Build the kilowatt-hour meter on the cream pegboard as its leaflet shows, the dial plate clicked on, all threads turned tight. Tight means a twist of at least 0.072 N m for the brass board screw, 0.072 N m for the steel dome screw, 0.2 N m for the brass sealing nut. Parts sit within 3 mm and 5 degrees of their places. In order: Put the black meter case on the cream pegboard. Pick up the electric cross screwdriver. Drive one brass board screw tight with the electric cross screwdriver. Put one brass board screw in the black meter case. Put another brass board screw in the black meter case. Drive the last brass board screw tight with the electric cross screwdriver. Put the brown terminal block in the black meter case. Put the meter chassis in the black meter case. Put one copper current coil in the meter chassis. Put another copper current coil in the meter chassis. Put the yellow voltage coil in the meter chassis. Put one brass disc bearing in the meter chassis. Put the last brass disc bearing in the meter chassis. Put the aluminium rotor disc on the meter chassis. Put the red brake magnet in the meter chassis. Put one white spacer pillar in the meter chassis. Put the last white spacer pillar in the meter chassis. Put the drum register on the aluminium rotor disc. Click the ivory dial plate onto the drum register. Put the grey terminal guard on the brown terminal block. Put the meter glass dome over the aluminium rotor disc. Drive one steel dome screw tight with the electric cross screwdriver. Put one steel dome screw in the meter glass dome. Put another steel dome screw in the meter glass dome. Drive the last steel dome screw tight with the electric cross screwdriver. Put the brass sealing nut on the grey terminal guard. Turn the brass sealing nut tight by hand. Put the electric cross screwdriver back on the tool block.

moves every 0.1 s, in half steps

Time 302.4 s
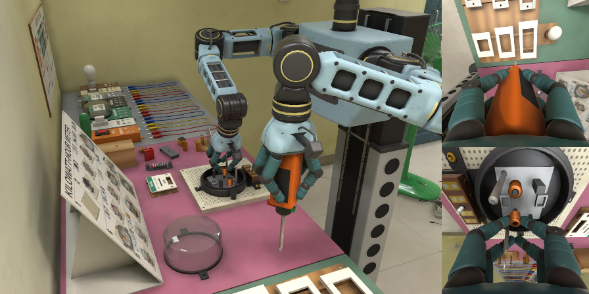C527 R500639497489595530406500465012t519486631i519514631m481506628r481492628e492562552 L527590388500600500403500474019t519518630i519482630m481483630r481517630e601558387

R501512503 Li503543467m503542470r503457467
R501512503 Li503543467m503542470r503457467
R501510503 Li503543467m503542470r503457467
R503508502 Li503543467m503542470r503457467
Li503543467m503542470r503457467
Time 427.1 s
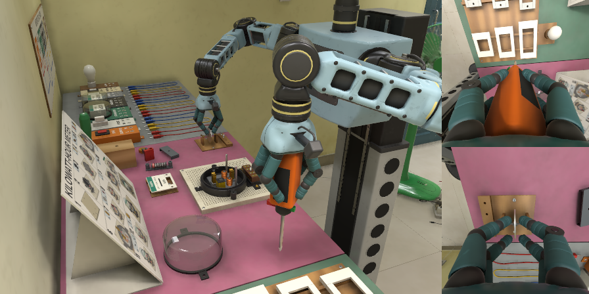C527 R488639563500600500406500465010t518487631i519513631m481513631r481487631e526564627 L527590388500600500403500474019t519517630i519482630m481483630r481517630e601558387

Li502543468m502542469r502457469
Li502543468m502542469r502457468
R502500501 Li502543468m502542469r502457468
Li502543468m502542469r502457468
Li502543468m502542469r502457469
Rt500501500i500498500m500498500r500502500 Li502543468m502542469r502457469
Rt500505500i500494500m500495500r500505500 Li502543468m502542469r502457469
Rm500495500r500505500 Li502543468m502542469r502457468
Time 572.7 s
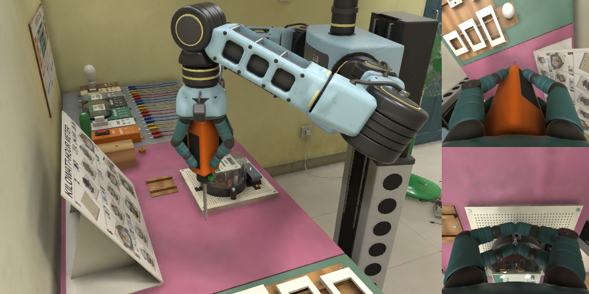C527 R492640510500600500594500535000t519494609i519507609m481507609r481492609e505562583 L492579398500600500400500500019t519517630i519482630m481483630r481517630e560555378

R502500504 Li503543468m503542468r503457468
R503502507i500499499 Li503543468m503542468r503457468
R504504508 Li503543468m503542469r503457469
R504506508 Li503543468m503542469r503457468
R503508507 Li503543467m503543468r503457468
R502508504 Li503543468m503543468r503457468
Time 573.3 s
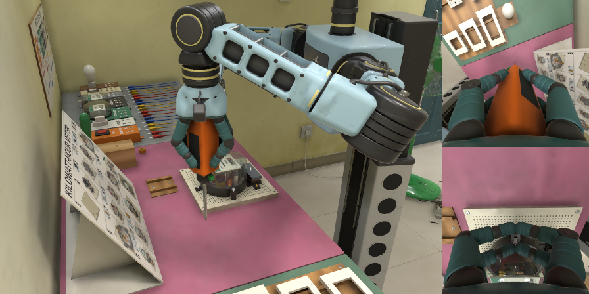C527 R492641511500600500594500535000t519494609i519507609m481507609r481492609e505563583 L492579398500600500400500500019t519517630i519482630m481483630r481517630e560555378

R501510503i500498499 Li503543468m503542468r503457468
R502510501 Li503543468m503542468r503457468
R502510501 Li503543468m503542469r503457469
R503510502 Li503543468m503542469r503457468
R503498502 Li503543467m503543468r503457468
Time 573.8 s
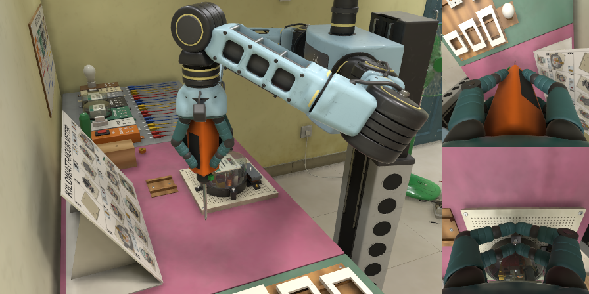C527 R492643511500600500594500535000t519494609i519507609m481507609r481492609e505564583 L492579398500600500400500500019t519517630i519482630m481483630r481517630e560555378

R502498504 Li503543468m503543468r503457468
Li503543468m503542468r503457468
Li503543468m503542468r503457468
Li503543468m503542469r503457469
Li503543468m503542469r503457468
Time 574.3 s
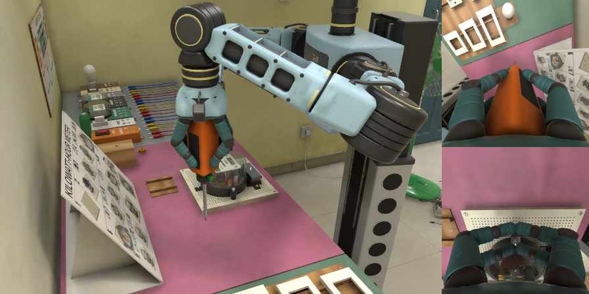C527 R492643511500600500594500535000t519494609i519507609m481508609r481492609e505564583 L492579398500600500400500501019t519517630i519482630m481483630r481517630e560555378

Li503543467m503543468r503457468
R502500501 Li503543468m503543468r503457468
R501500498 Li503543468m503542468r503457468
R501500496 Li503543468m503542468r503457468
R502500494 Li503543468m503542469r503457469
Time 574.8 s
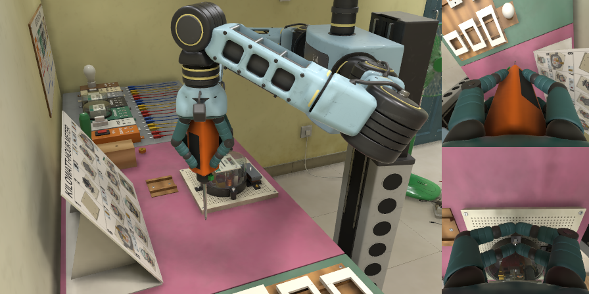C527 R492643511500600500594500535000t519494609i519507609m481507609r481492609e505564583 L492579398500600500400500500019t519517630i519482630m481483630r481517630e560555378

R501500496 Li503543468m503542469r503457468
Li503543467m503543468r503457468
Li503543468m503543468r503457468
R502500504 Li503543468m503542468r503457468
R503500507 Li503543468m503542468r503457468
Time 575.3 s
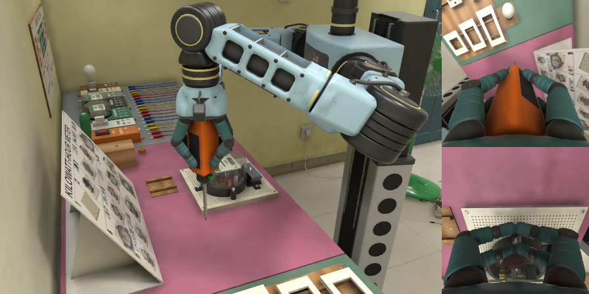C527 R492643510500600500594500535000t519494609i519507609m481507609r481492609e505564582 L492579398500600500400500500019t519517630i519482630m481483630r481517630e560555378

R504502508 Li503543468m503542468r503457468
Li503543467m503542468r503457468
R503500507 Li503543468m503542469r503457468
Li503543468m503542469r503457468
Li503543468m503543468r503457468
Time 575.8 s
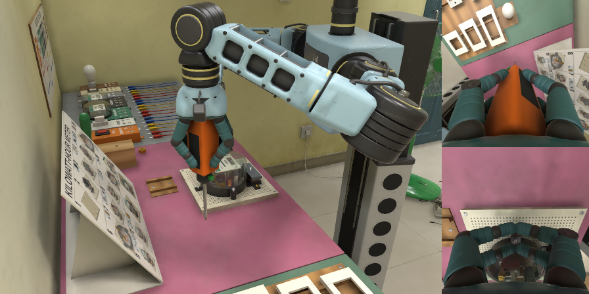C527 R492643511500600500594500535000t519494609i519507609m481507609r481492609e505564583 L492579398500600500400500501019t519517630i519482630m481483630r481517630e560555378

Li503543468m503543468r503457468
Li503543468m503542468r503457468
Li503543468m503542468r503457468
R502500501 Li503543467m503542468r503457468
Ri500499499 Li503543467m503542468r503457468
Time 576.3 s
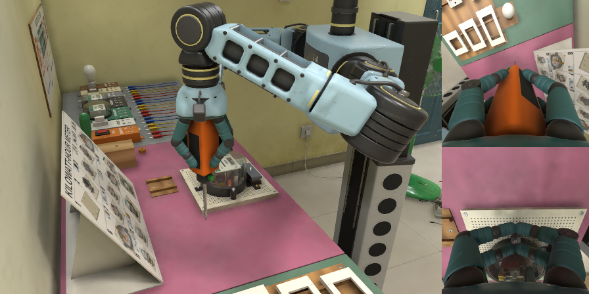C527 R492643511500600500594500535000t519494609i519507609m481507609r481492609e505564583 L492579398500600500400500500019t519517630i519482630m481483630r481517630e560555378

R503502502 Li503543468m503542469r503457468
R503504502 Li503543468m503542469r503457468
R503504502 Li503543468m503543468r503457468
Li503543468m503543468r503457468
Li503543468m503542468r503457468
Li503543468m503542468r503457468
Ri500498499 Li503543468m503542469r503457469
Li503543467m503542468r503457468
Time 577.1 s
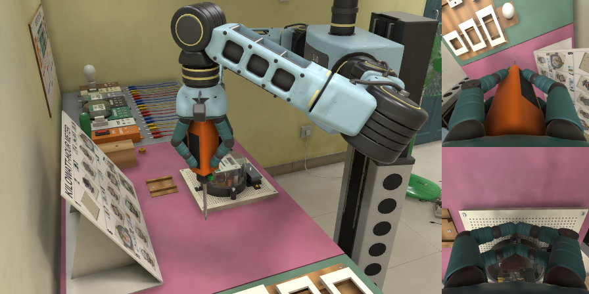C527 R492644511500600500594500535000t519494609i519507609m481506609r481493609e505564583 L492579398500600500400500500019t519517630i519482630m481483630r481517630e560555378

Li503543467m503543468r503457468
Ri500499499 L504498508i503543468m503542468r503457468
Rt500497500i500502500m500502500r500498500 L508502527i503543468m503542468r503457468
Rt500492500i500507500m500507500r500493500 L514508554i503543468m503542468r503457468
Rt500490501i500509501m500510501r500491501 L522516588i503543468m503542469r503457468
R501500503 L528522614i503543468m503542469r503457468
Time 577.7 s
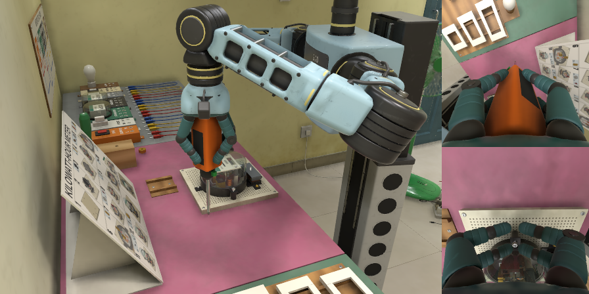C527 R492644511500600500594500535012t518486609i519514609m481513609r481487609e505564583 L494581406499600500400499500019t519517630i519482630m481483630r481517630e559555378

Rm500505500r500495500 L533528635i503543468m503543469r503457469
R502494501t500499500i500502500 L536530644i503543468m503543468r503457468
R503474502 L537532650i503543468m503543468r503457468
R503446502 L538534653i503543468m503542468r503457468e443488526
R502410504 L538534653i503543468m503542468r503457468
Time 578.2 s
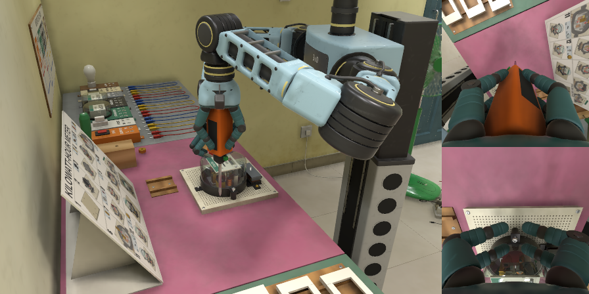C527 R492641511500600500594500535017t518484609i519516609m481517609r481483609e505563583 L499587430499600499400499500019t519517630i519482630m481483630r481517630e552555380

R500388517 L538534653i503543468m503542469r503457469
R494384551 L538538653i503543468m503542469r503457469
R488396591 L537542647i503543467m503543468r503457468
R482416624 L535548636i503543468m503543468r503457468
R481432643e576478608 L529552615i503543468m503542468r503457468
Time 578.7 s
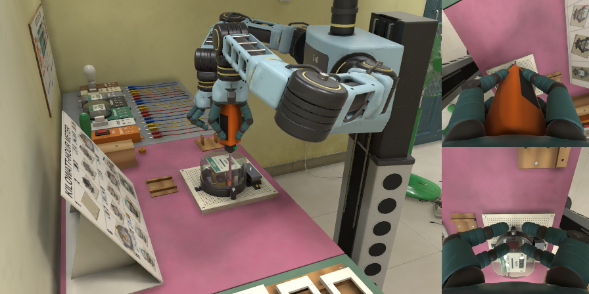C527 R490620524500600499594501535017t518484609i519517609m481517609r481483609e511555595 L506596461499600499400499500019t519517630i519482630m481483630r481517630e536553391

R481444650 L522556581i503543468m503542468r503457468
R480450652 L514550546i503543468m503542469r503457469
R480454652 L508534520i503543468m503542469r503457469
R480460652 Li503543467m503543468r503457468
R483470644 Li503543468m503543468r503457468
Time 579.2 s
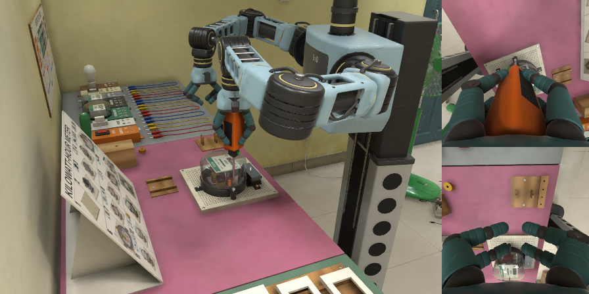C527 R485610553500600499594501535017t518484609i519517609m481517609r481483609e529554615 L508604469500600500400500500019t519517630i519482630m481483630r481517630e530555396

R484482628 Li503543468m503542468r503457468
R488502599 Li503543468m503542468r503457468
R492516568 Li503543468m503542469r503457469
R495518538 Li503543468m503542469r503457469
Li503543467m503542468r503457468
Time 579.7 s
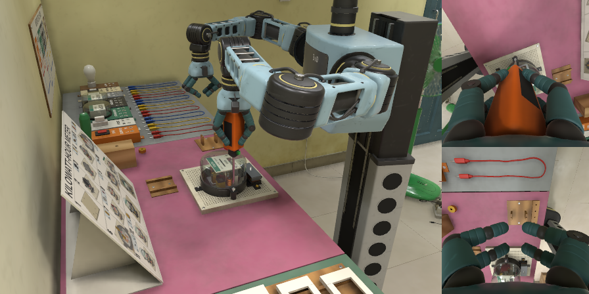C527 R483611570500600499594500535017t518484609i519517609m481517609r481483609e539558622 L508604469500600500400500500019t519517630i519482630m481483630r481517630e530555396

Li503543468m503543468r503457468
Li503543468m503542468r503457468
L503498499i503543468m503542468r503457468
Li503543468m503542469r503457469
Li503543468m503542469r503457469
Li503543467m503542468r503457468
R504498498 L502498497i503543468m503543468r503457468
R503498495 L503498495i503543468m503542468r503457468
Li503543468m503542468r503457468
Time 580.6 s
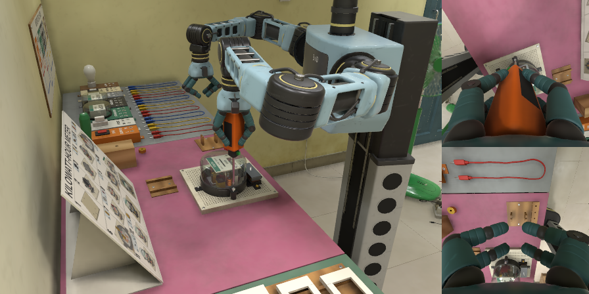C527 R483611570500600500594500535017t518484609i519517609m481517609r481483609e539558622 L508604469500600500400500501019t519517630i519482630m481483630r481517630e530555396

L502498497i503543468m503542469r503457469
Li503543468m503542469r503457469
Li503543468m503542469r503457468
Li503543468m503543468r503457468
Li503543468m503543468r503457468
Li503543468m503542468r503457468
Li503543468m503542468r503457468
Li503543468m503542469r503457469
Li503543468m503542469r503457469
Li503543467m503542468r503457468
Li503543468m503543468r503457468
Li503543468m503542469r503457468
Li503543468m503542469r503457468
Li503543468m503542468r503457468
L503500499i503543468m503543468r503457468
L506504499i503543467m503543468r503457468
L507508500i503543468m503542469r503457469
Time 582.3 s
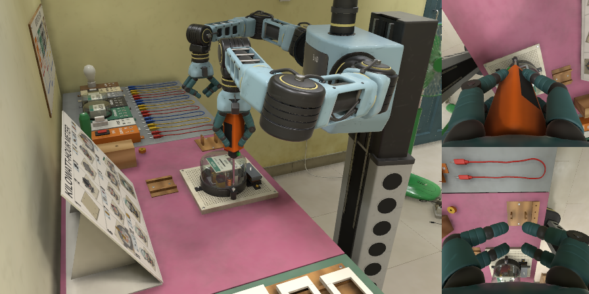C527 R483611569500600500594500535017t518484609i519517609m481517609r481483609e539558622 L508605469500600500400500500019t519517630i519482630m481483630r481517630e530555396

L507510500i503543468m503542468r503457468
L506510499i503543468m503542468r503457468
L503510499i503543468m503542469r503457468
L503510499i503543468m503542469r503457468
L503510499i503543467m503543468r503457468
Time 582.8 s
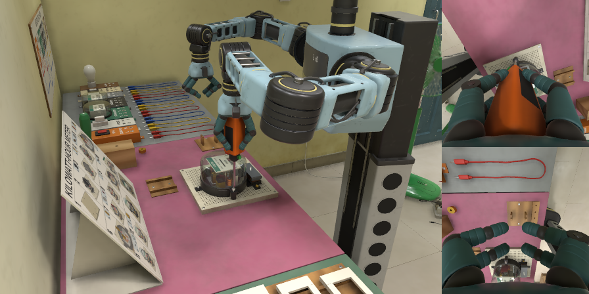C527 R483611569500600500594500535017t518484609i519517609m481517609r481483609e539558622 L509607469500600500400500500019t519517630i519482630m481483630r481517630e530556396

L503510499i503543468m503543468r503457468
L503510499i503543468m503542469r503457468
L503498499500500500500i503543468m503542469r503457468
Li503543468m503542469r503457468
Li503543468m503542469r503457468
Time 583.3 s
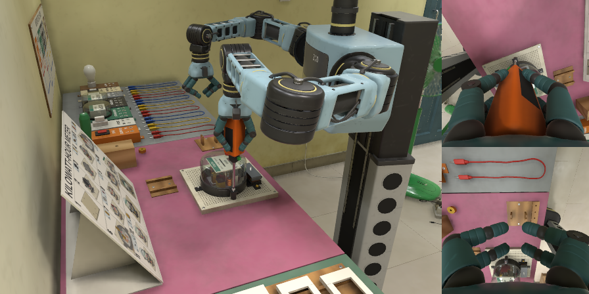C527 R483612570500600500594500535017t518484609i519517609m481517609r481483609e539558622 L508608469499600500400499500019t519517630i519482630m481483630r481517630e530557396

Li503543467m503542468r503457468
Li503543468m503543468r503457468
Li503543468m503542468r503457468
Li503543468m503542469r503457468
L504498498i503543468m503542469r503457468
L504502498i503543468m503542469r503457468
L504508498i503543468m503542469r503457468
L503510499i503543468m503542469r503457468
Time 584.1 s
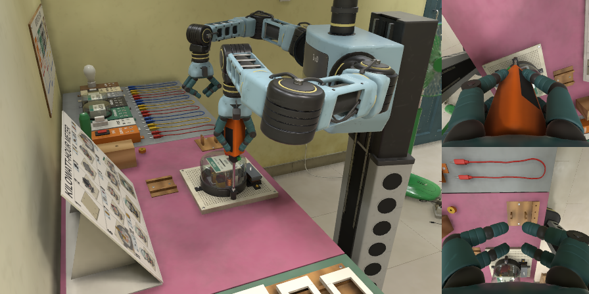C527 R483611570500600500594500535017t518484609i519517609m481517609r481483609e539558622 L508608469499600500400499500019t519517630i519482630m481483630r481517630e530557396

L503512499i503543468m503542469r503457468
L501510498i503543468m503542469r503457468
L501508498i503543468m503542469r503457468
Li503543468m503542469r503457468
Li503543468m503542469r503457468
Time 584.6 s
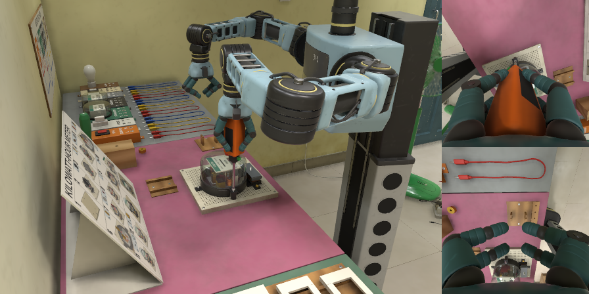C527 R483612570500600500594500535017t518484609i519517609m481517609r481483609e539558622 L508608469499600500400499500019t519517630i519482630m481483630r481517630e530557396

Li503543468m503542469r503457468
Li503543468m503542468r503457468
Li503543468m503542468r503457468
Li503543468m503542469r503457468
Li503543468m503542469r503457468
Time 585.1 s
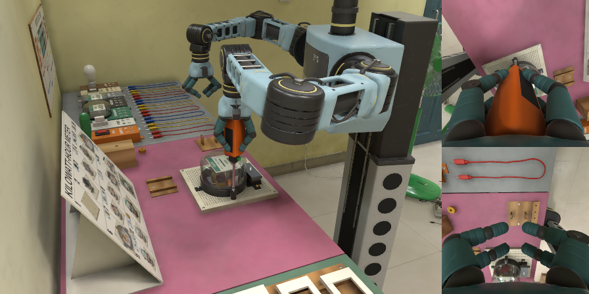C527 R483611570500600500594500535017t518484609i519517609m481517609r481483609e539558622 L508608469499600500400499500019t519517630i519482630m481483630r481517630e530557396

Li503543468m503542469r503457468
Li503543468m503542469r503457468
Li503543468m503542469r503457468
Li503543468m503542469r503457468
L502508497i503543468m503542469r503457468
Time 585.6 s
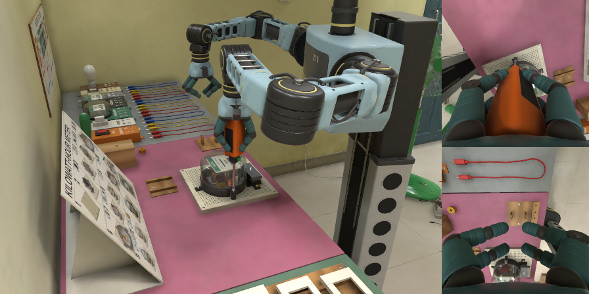C527 R483611570500600500594500535017t518484609i519517609m481517609r481483609e539558622 L508608469499600500400499500019t519517630i519482630m481483630r481517630e530557396

Li503543468m503542469r503457468
Li503543468m503542469r503457468
Li503543468m503542469r503457468
Li503543468m503542469r503457468
Li503543468m503542469r503457468
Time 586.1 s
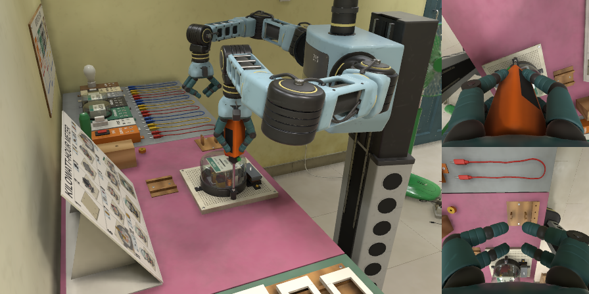C527 R483611570500600500594500535017t518484609i519517609m481517609r481483609e539558622 L508608469499600500400499500019t519517630i519482630m481483630r481517630e530557396

Li503543468m503542469r503457468
Li503543468m503542469r503457468
L503508499i503543468m503542469r503457468
Li503543468m503542469r503457468
Li503543468m503542469r503457468
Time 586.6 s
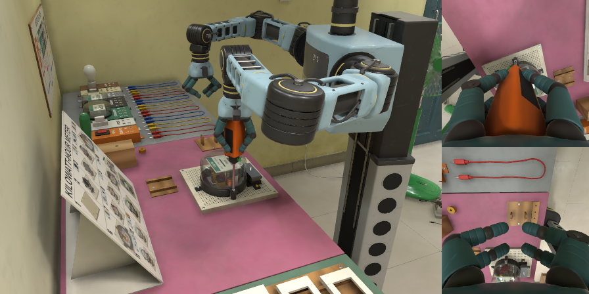C527 R483611570500600500594500535017t518484609i519517609m481517609r481483609e539558622 L508608469499600500400499500019t519518630i519482630m481483630r481517630e530557396

Li503543468m503542469r503457468
Li503543468m503542469r503457468
Li503543468m503542469r503457468
Li503543468m503542469r503457468
Li503543468m503542469r503457468
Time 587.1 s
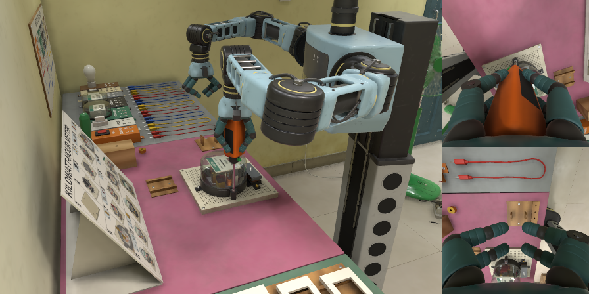C527 R483611570500600500594500535017t518484609i519517609m481517609r481483609e539558622 L508609469499600500400499500019t519518630i519482630m481483630r481517630e530557396

Li503543468m503542469r503457468
L501508498i503543468m503542469r503457468
Li503543468m503542469r503457468
Li503543468m503542469r503457468
Li503543468m503542469r503457468
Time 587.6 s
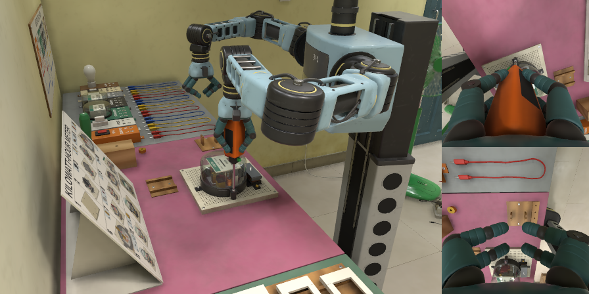C527 R483611570500600500594500535017t518484609i519517609m481517609r481483609e539558622 L508609469499600500400499500019t519517630i519482630m481483630r481517630e530557396

Li503543468m503542469r503457468
Li503543468m503542469r503457468
Li503543468m503542469r503457468
L503508499i503543468m503542469r503457468
L503508499i503543468m503542469r503457468
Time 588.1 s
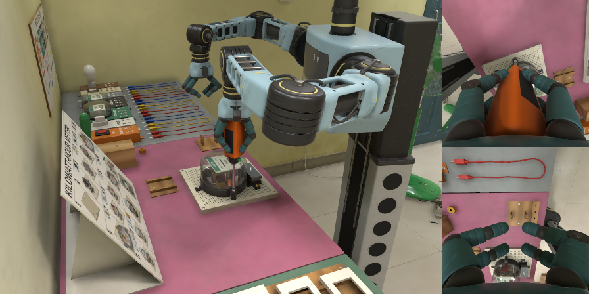C527 R483611569500600500594500535017t518484609i519517609m481517609r481483609e539558622 L508609469499600500400499499019t519517630i519482630m481483630r481517630e530558395

Li503543468m503542469r503457468
Li503543468m503542469r503457468
Li503543468m503542469r503457468
Li503543468m503542469r503457468
Li503543468m503542469r503457468
Li503543468m503542469r503457468
Li503543468m503542469r503457468
Li503543468m503542469r503457468
Li503543468m503542469r503457468
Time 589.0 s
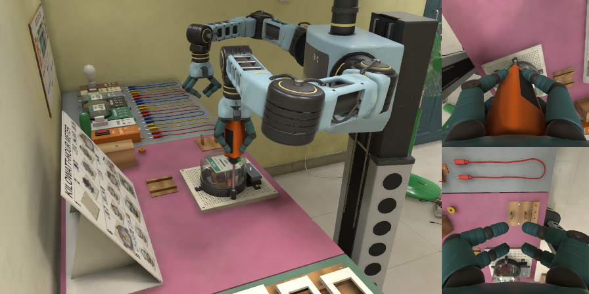C527 R483611570500600500594500535017t518484609i519517609m481517609r481483609e539558622 L508609469499600500400499499019t519517630i519482630m481483630r481517630e530557396

L503506499499500497500i503543468m503542469r503457468
L503502499499492497500i503543468m503542469r503457468
L503500499499488497500i503543468m503542469r503457468
L504498498i503543468m503542469r503457468
L504494498i503543468m503542469r503457468
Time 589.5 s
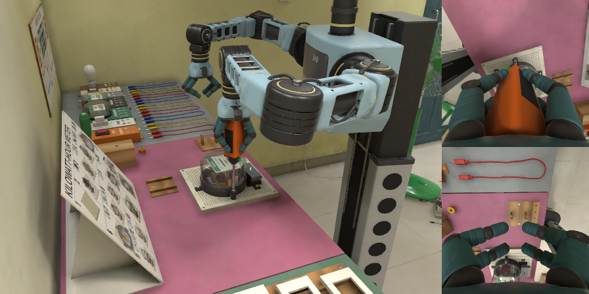C527 R483611570500600500594500535017t518484609i519517609m481517609r481483609e539558622 L508609469500600500400500493019t519518630i519482630m481483630r481517630e530557396

L504488498i503543468m503542469r503457468
L504480498i503543468m503542469r503457468
L504472498i503543468m503542469r503457468
L503460499i503543468m503542469r503457468
L501446498i503543468m503542469r503457468
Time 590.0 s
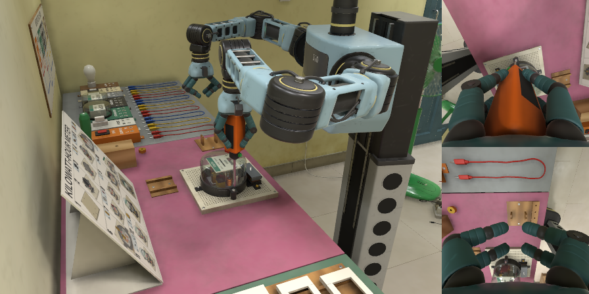C527 R483611569500600500594500535017t518484609i519517609m481517609r481483609e539558622 L509604469500600500400500493019t519517630i519482630m481483630r481517630e530556396

L498422506500502500500i503543468m503542469r503457468
L496398517500504500500i503543468m503542469r503457468
L485392546i503543468m503542469r503457468
L473408581500506500500i503543468m503542469r503457468
L461442612501506498500i503543468m503542469r503457468
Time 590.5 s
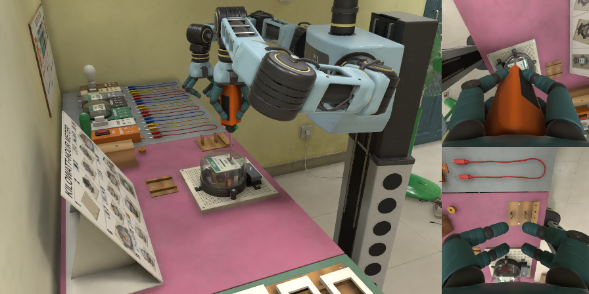C527 R483611569500600500594500535017t518484609i519517609m481517609r481483609e539558622 L506588474500600500400500495019t519517630i519482630m481483630r481517630e526548402

L454478633501508498500i503543468m503542469r503457468
L449512640i503543468m503542469r503457468
L451536641502506501500i503543468m503542469r503457468
L460560618i503543468m503542469r503457468
L472582585502504504500i503543468m503542469r503457468
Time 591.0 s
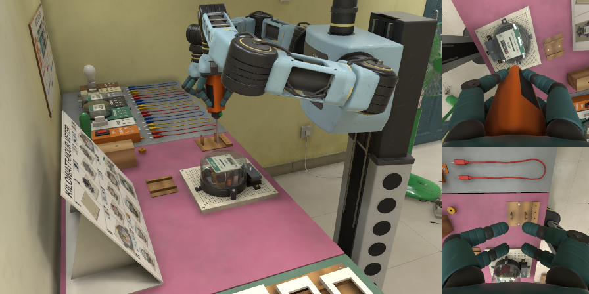C527 R483612570500600500594500535017t518484609i519517609m481517609r481483609e539558622 L496591502502600499400502500019t519517630i519482630m481483630r481517630e515547427

L484588547i503543468m503542469r503457468
L494582520i503543468m503542469r503457468
L499560504i503543468m503542469r503457468
L503536499i503543468m503542469r503457468
Li503543468m503542469r503457468
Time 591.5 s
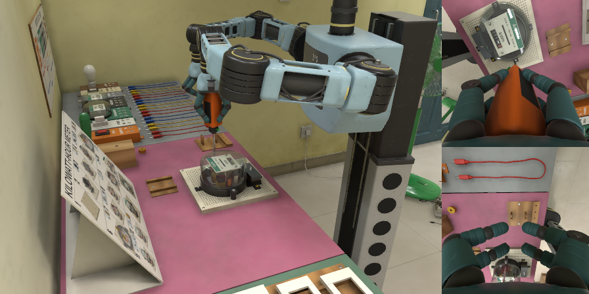C527 R483611569500600500594500535017t518484609i519517609m481517609r481483609e539558622 L494604506501600500400501501019t519517630i519482630m481483630r481517630e512553432

Li503543468m503542469r503457468
Li503543468m503542469r503457468
Li503543468m503542469r503457468
Li503543468m503542469r503457468
Li503543468m503542469r503457468
Li503543468m503542469r503457468
Li503543468m503542469r503457468
Li503543468m503542469r503457468
Li503543468m503542469r503457468
Li503543468m503542469r503457468
Li503543468m503542469r503457468
Li503543468m503542469r503457468
Li503543468m503542469r503457468
Li503543468m503542469r503457468
L502498497i503543468m503542469r503457468
L502500497i503543468m503542469r503457468
L501504496i503543468m503542469r503457468
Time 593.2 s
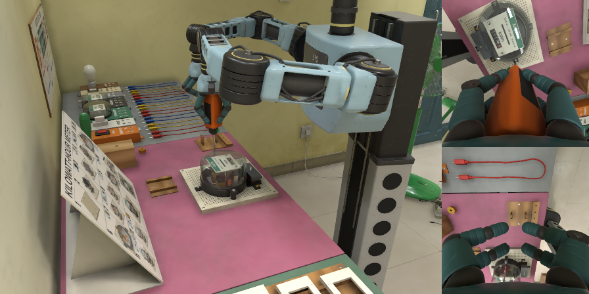C527 R483611570500600500594500535017t518484609i519517609m481517609r481483609e539558622 L494605506501600500400501500019t519517630i519482630m481483630r481517630e512553432

L502506497i503543468m503542469r503457468
L501508498i503543468m503542469r503457468
L501510498i503543468m503542469r503457468
L501510498i503543468m503542469r503457468
L504510498i503543468m503542469r503457468
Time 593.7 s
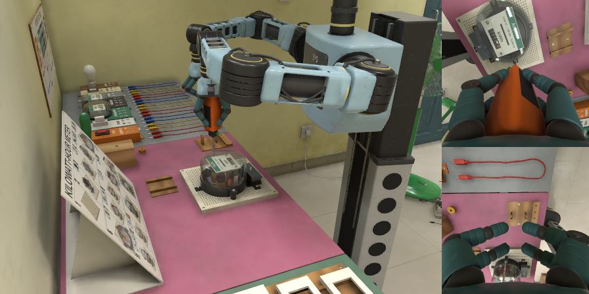C527 R483611570500600500594500535017t518484609i519517609m481517609r481483609e539558622 L494607506501600500400501500019t519517630i519482630m481483630r481517630e512554432

L504510498i503543468m503542469r503457468
L504510498i503543468m503542469r503457468
L504510498i503543468m503542469r503457468
L502496497i503543468m503542469r503457468
Li503543468m503542469r503457468
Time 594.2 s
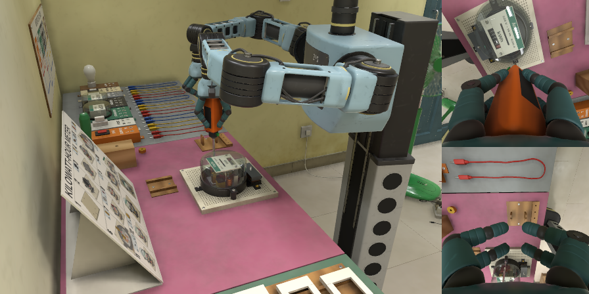C527 R483611570500600500594500535017t518484609i519517609m481517609r481483609e539558622 L494608506500600500400500500019t519517630i519482630m481483630r481517630e512555432

L501496498i503543468m503542469r503457468
Li503543468m503542469r503457468
Li503543467m503542468r503457468
Li503543468m503542469r503457468
L504500498i503543468m503542469r503457468
L504504498i503543468m503542469r503457468
L502508497i503543468m503542469r503457468
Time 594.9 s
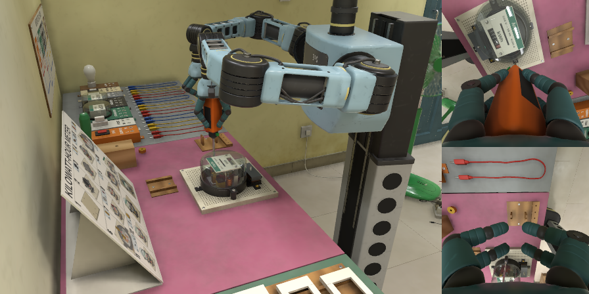C527 R483611570500600500594500535017t518484609i519517609m481517609r481483609e539558622 L494608506500600500400500500019t519517630i519482630m481483630r481517630e512554432

L502512497i503543468m503542469r503457468
Li503543468m503542469r503457468
L501510498i503543468m503542469r503457468
L501508498i503543468m503542469r503457468
Li503543468m503542469r503457468
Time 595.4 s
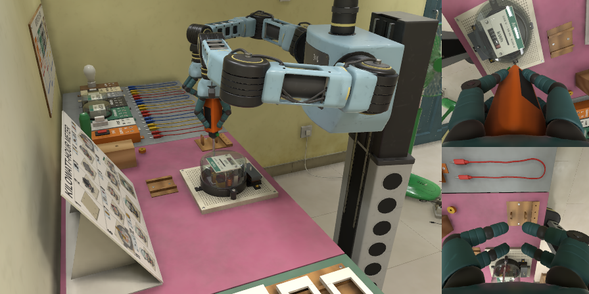C527 R483611570500600500594500535017t518484609i519517609m481517609r481483609e539558622 L494608506500600500400500500019t519517630i519482630m481483630r481517630e512555432

Li503543468m503542469r503457468
Li503543468m503542469r503457468
Li503543468m503542469r503457468
Li503543468m503542469r503457468
Li503543468m503542469r503457468
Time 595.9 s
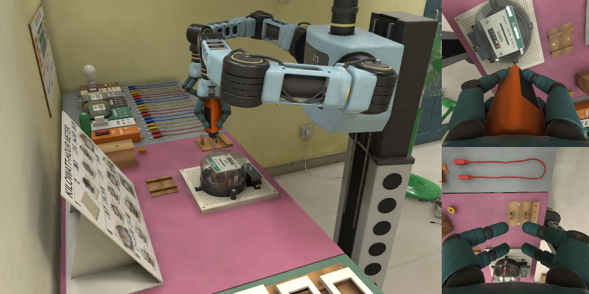C527 R483611570500600500594500535017t518484609i519517609m481517609r481483609e539558622 L494608506500600500400500500019t519517630i519482630m481483630r481517630e512555432

Li503543468m503542469r503457468
Li503543468m503542469r503457468
L502508497i503543468m503542469r503457468
Li503543468m503542469r503457468
Li503543468m503542469r503457468
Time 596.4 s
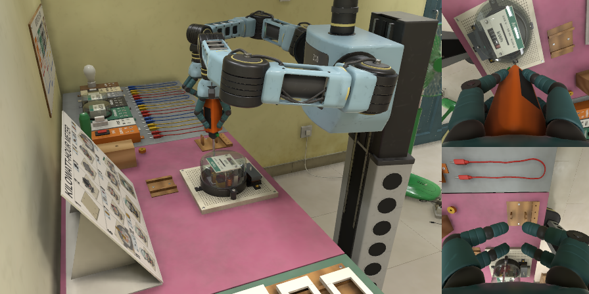C527 R483611570500600500594500535017t518484609i519517609m481517609r481483609e539558622 L494608506500600500400500500019t519517630i519482630m481483630r481517630e512555432

Li503543468m503542469r503457468
Li503543468m503542469r503457468
Li503543468m503542469r503457468
Li503543468m503542469r503457468
L502508497i503543468m503542469r503457468
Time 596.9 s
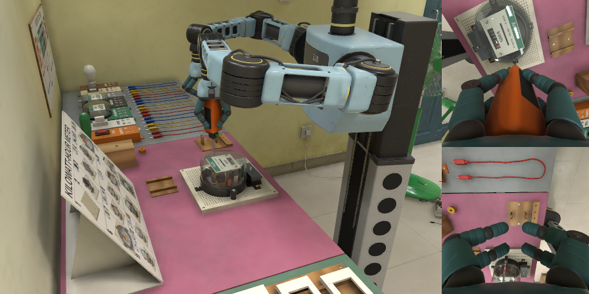C527 R483611570500600500594500535017t518484609i519517609m481517609r481483609e539558622 L494608506500600500400500500019t519517630i519482630m481483630r481517630e512555432

Li503543468m503542469r503457468
Li503543468m503542469r503457468
Li503543468m503542469r503457468
Li503543468m503542469r503457468
L503508499i503543468m503542469r503457468
